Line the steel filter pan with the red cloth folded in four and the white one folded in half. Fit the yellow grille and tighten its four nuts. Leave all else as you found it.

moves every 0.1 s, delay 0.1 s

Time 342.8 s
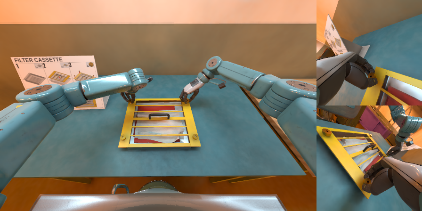C550 R541613353500600500403500476016t514530624i524559626m507563625e586552297 L457613354500600500585500447016t516471625i524442625m507438625e419558299 E500550

R501504499 L500503499
L500502499
hold
Lt500484495
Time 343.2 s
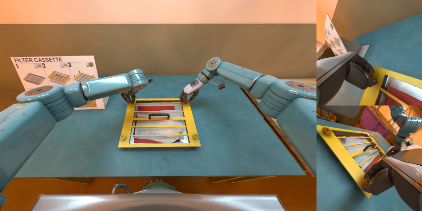C550 R541614353500600500403500476016t514530624i524559626m507563625e586553297 L457614354500600500585500447016t516471625i523441625m507438625e419558299 E500550

hold
hold
R502501499 L500500499
R502500499 L500499499
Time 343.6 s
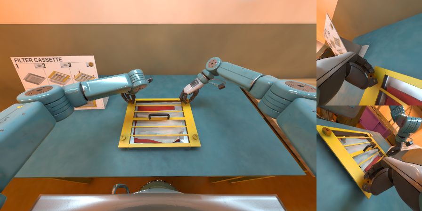C550 R541614353500600500403500476016t514530624i524559626m507563625e586553297 L457614354500600500585500447016t516471625i523441625m507438625e419558299 E500550

R501498500t503515496i498493498m499490497 L501497500
R500497500 L501496500
R499497499 L502497501
R498499499 L502498502t499487496i499506498m499506497
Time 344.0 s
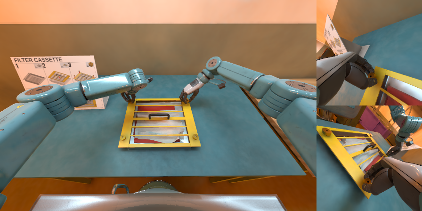C550 R541614353500600500403500476016t514530624i524559626m506563626e586552297 L457613354500600500585500447016t516471625i523441625m507438625e419558299 E500550

R498500500 L502500502t499489497i499505499m499505498
R498502500 L502501501
R499503500 L501503500t501490497
R499504500 L501504500t502489497m500507497
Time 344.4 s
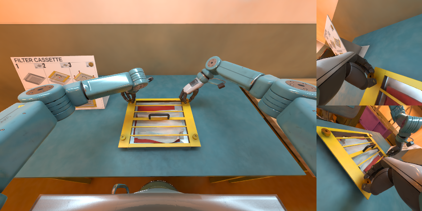C550 R541614353500600500403500476016t515530624i523558626m506562626e586553297 L457613355500600500585500447016t514470624i523441625m506437625e420558300 E500550

Lt502487497i499506498
R499503500 L501502500t503486496i499507497m500508496
Lm500509496
Lt503485496
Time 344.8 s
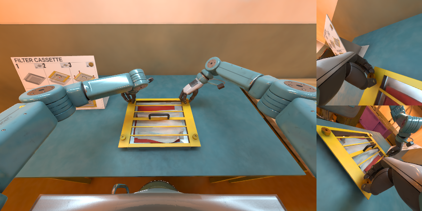C550 R541614353500600500403500476016t515529625i523558626m506561625e585553297 L457614355500600500585500447016t514470624i523441625m506437625e420558300 E500550

Rt500517495i499495498m500493497
hold
Rt500519494i499494498m500492497 Lt503483495i499508498
R500502500t500521493 L500502500t503482494i499508497m500510496
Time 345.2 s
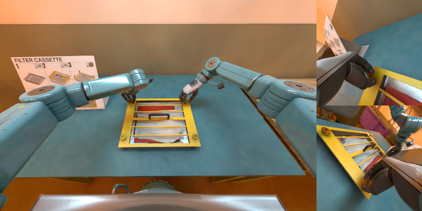C550 R541614353500600500403500476016t515529625i523558625m506561625e585553297 L457614355500600500585500447015t514470624i523442625m506437625e420558300 E500550

R501502500e501497500 L500503499500501500500t503481494
R501503500500505500500m500491496 L501503499500506500500i498508497
R500503500500514500500i499493497 L501503500500514500500
R499503500500529500500 L501503499500528500500
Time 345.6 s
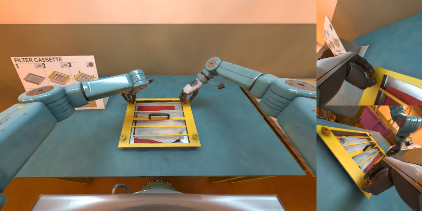C550 R541614353500600500402500479016t514530624i523558625m506562626e587552297 L457614355500600500583500444015t514470624i524442625m507437625e419558299 E500550

R499503501499541500500e537492481 L501503499499541500500e464491489
R499503501500544500500 L501503498499544500500
R499503502500542500500e523479488 L501503498499541499500
R500503502500538501500 L501503498499538499500
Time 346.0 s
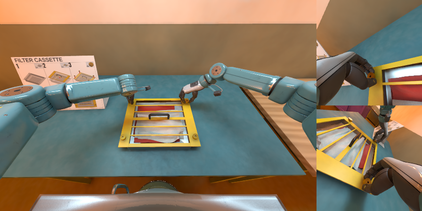C550 R540614353501600500404501530015t513529624i524557625m507562625e600549291 L458614354499600500545501411015t515470624i524442625m507437625e406555296 E500550

R500502501500534501500 L501503498500534500500
R500503501500531501500 L501503498500531500500e481492489
R500503501499530500500t503520493i499495498e502500498 L500503498499531500500
R500503501499534500500e503523496 L500503498499535499500
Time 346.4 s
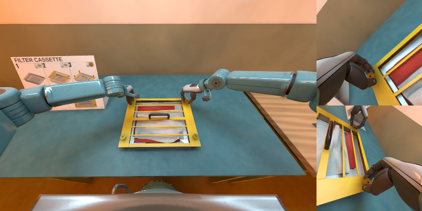C550 R540614354500600500431500572015t513529624i524557625m507562625e603539289 L458614354499600501496501400015t515470624i524442625m507437625e396553290 E500550

R501503502500539500500e501528497 L500503497499539500500
R501502502501540500500 L499503497499540500500e493487497
R501502502501538500500 L499503498499537500500
R501502502500536500500t504520494m499489496 L499503498499535500500
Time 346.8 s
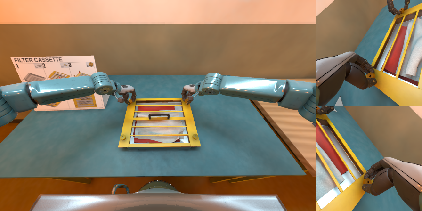C550 R540615354500600500477500597015t513530624i524557625m507563625e603547288 L458615353499600500445500416015t514470624i524442625m507437625e391548288 E500550

R502502502500536500500 L498503498499535500500
R502502501500537500500 L499503499499537499500
R502502501500539500500 L498503499499539500500
R502502501499543500500e466508515 L498503499500543500500
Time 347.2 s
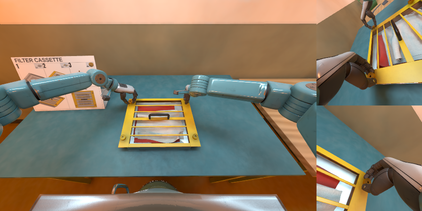C550 R540615355499600500529500596015t515530624i524558625m507562625e595551293 L457615353500600500411500455015t515470624i524442625m507437625e393550289 E500550

R502502501499544499500e462503516 L498503499500544500500
R502502500500530499500 L498502499499530499500
L499502499
L500502499500502501500
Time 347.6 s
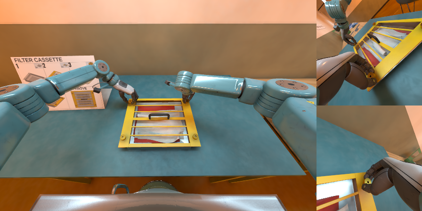C550 R541614355500600500575500566015t515530624i524558625m507562625e582553298 L457614353501600500400501508015t515470624i524442625m507438624e405554295 E500550

hold
L499502499
Rt502515495i499495499m499492497 Lt502485496i499506498m499507498
R501501500499499500500t501505499i500498500m500497499 L499501499499498500500t501495499i500502499m500502499
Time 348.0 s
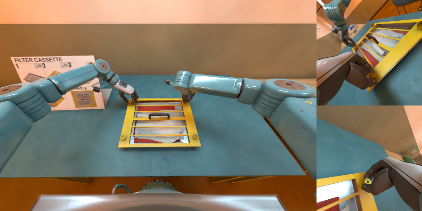C550 R541614355500600501576500565016t515530624i524558625m507562625e582553298 L457614353500600500400500510015t515470624i524442625m507438624e405554295 E500550

R501500500499497500500t500499500i500501500m500501500 L499500499499496500500t500501500i500499500m500499500
R501500499500495500500t500499500 L500500500500496501500t500501500i500499500
R501500498500494500500t500499500i500502500m500502500 L500500501500495501500t500502500i500498500m500499500
R502500498500493500500t499498500i500502500m500503500 L500500502500493500500t500502500i500498500m500498500
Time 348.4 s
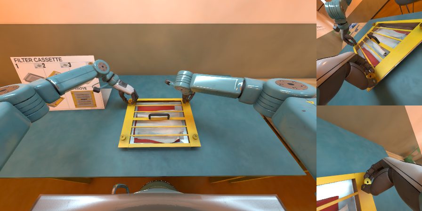C550 R541614355500600500573500568019t516528624i524560625m507564625e583553298 L457614353500600500400500506019t515472625i524440625m507436625e404554294 E500550

R502500498500489500500t499495500i500507500m500506500 L501500503500489500500t500505500i500492500m500494500
R501500499500475500500t499491500i500513500m500509500e522492492 L500501502500475500500t500508500i500486500m500491500
R500500500500461500500t500493500i499513500m500507500 L500500501500461500500t500506500i500489500m500493500
R500500499500459500500t500497500i499507500 L500499500501458500500i500495500
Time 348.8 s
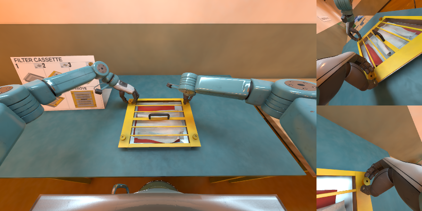C550 R541614354500600500557500582031t515523625i524567625m507570625e589551296 L457615353499600500401499484030t515477625i524432625m507430625e399553292 E500550

R500500499500462501500i500501500 L500499500500462500500
R500500501500464501500t500501500i500499500e523492487 L500500500500464499500
R499500501500465500500 L500501500500464499500
R499500500500465500500 L500500500500465499500
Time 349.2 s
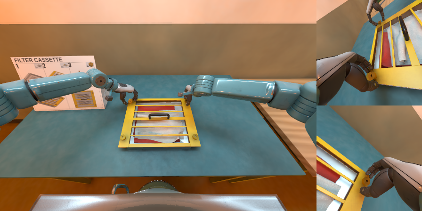C550 R541615354500600500502500600039t515520624i524574625m507574625e600548290 L457615354499600500426499433038t515480625i524427625m507427625e391547288 E500550

R500500499500466501500 L500500500500465500500
R501500500500467501500e506486497 L500500501500466500500
R500500500500467500500 L500500502501466500500
R500499501500467500500 L499499501501467500500
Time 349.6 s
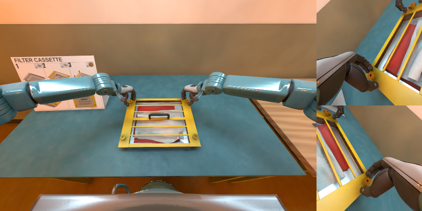C550 R541615354500600499454500589039t515520624i524574625m507574625e605544287 L457615353500600499467499405038t515480625i524427625m507427625e392548288 E500550

R500500501500468500500 L500500500500468500500
R499500500500468500500 L500500500500468500500
R499500499500465500500e490525504 L500501500500465500500
R500500499500459500500 L500501500500459500500
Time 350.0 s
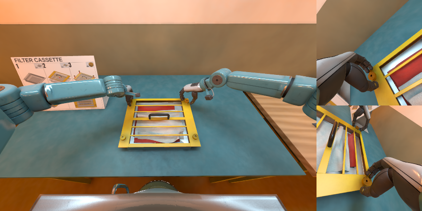C550 R541614354500600500419500558039t515520624i524573625m507574625e603545288 L457614354500600500515500401038t515480625i524427625m507427625e398552292 E500550

R500501499500453500500 L500500501500454500500e538507517
R499500500501450500500 L500500500500452501500
R499500500501458501500 L500499500500458501500
R499500499500477500500 L500501499500477501500
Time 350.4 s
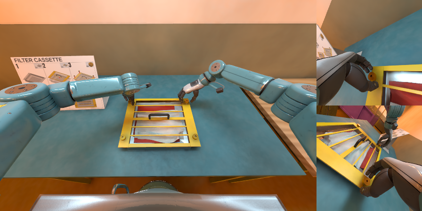C550 R541614354500600500400500496039t515520624i524573625m507574625e591554294 L457614354500600500572500430038t515480625i524427625m507427625e413555298 E500550

R500500499500492499500 L500501499500493500500
hold
hold
Rt500505500i500496500m500495500 Lt500494500i500503501m500504501
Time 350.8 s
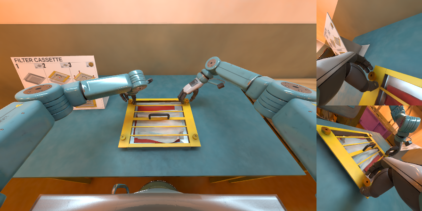C550 R541614354499600500403499476039t515520624i524573625m507574625e584554297 L457615354500600500585500447038t515480625i524427625m507427625e418557299 E500550

Ri500495500 Lt500493500i500504501
Rt500505500i500495500m500495500 Lt500493500i500505500m500505500
Rt500505500i500495500m500494500 Lt500494500i500507500m500506500
Rt500504500i500495500m500495500 Lt500495500i500507500m500506500
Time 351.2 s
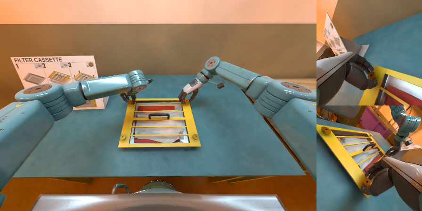C550 R541614354500600500403500476028t515525624i524568625m507568625e584554297 L457615354500600500585500447026t515473625i524432626m507431626e418557299 E500550

Rt500505500i500495500m500494500 Lt500495500i500506500m500506500
Rt500499500i500495500m500494500 Lt500501500i500507500m500506500
Ri500495500m500499500 Lt500497499i499503499m500502499
Ri500495500 L500500500t501488497i499506498m499504498
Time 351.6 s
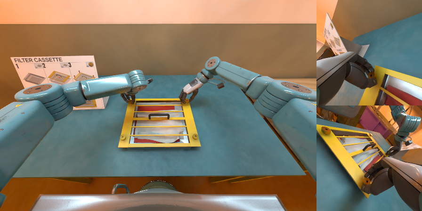C550 R541614354500600500403500476021t515526625i524563626m507563626e584554297 L457614354500600500585500447020t515472625i525438626m507437626e418557299 E500550

Rt500505499i500499500m499497499 Lt502480494i498508497m499506497
Rt501513497i499496498m499493497 Lt502477492i498510496m499508496
Rt501517496i498493497m499491497 Lt502479493
R500500500500508500500t501515496 L499499500500508500500i498511496m500509496
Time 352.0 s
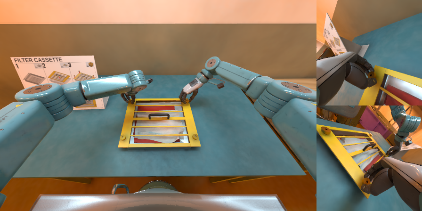C550 R541614354500600500403500476019t515528624i524561625m506562625e584554297 L457615354500600500585500447016t514469624i524438626m506438625e418557299 E500550

R500500501500528500500 L499499501500527500500
R501500501500543500500 L499499501500542500500e463489489
R501500501500546500500t501516495i499492497 L500499500500546500500
R501500501500545500500t501518495i499490497m500491496e531484483 L500500501500545500500
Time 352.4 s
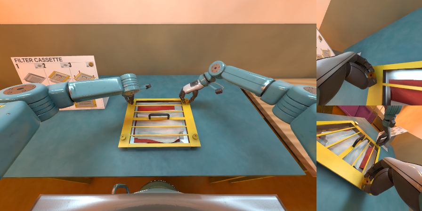C550 R541614354501600500402501519018t515529624i523561625m506561626e595554292 L457615354500600500555500416016t515470624i524438625m506438625e410555297 E500550

R501500501500541500500t502519494m500490495 L500499501500541500500
R501500500500537501500 L500499500500537500500
R501501500500535501500 L500499501500535499500e479491488
R501500499500535500500e504498497 L500499501500536499500
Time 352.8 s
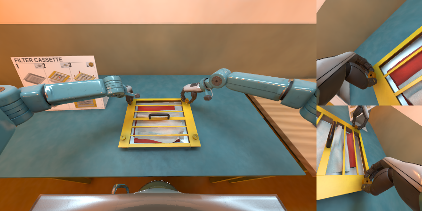C550 R541615354500600499428500570017t515529624i524561625m507561625e605547287 L457615354499600500500500400016t515470624i524438625m506438625e397552291 E500550

R501500500500536500500 L500500500500537500500
R501500500500537500500 L501500500500537500500e492487496
R501500500500537500500 L500500500500536499500
R501500500500535500500 L500500500500534499500
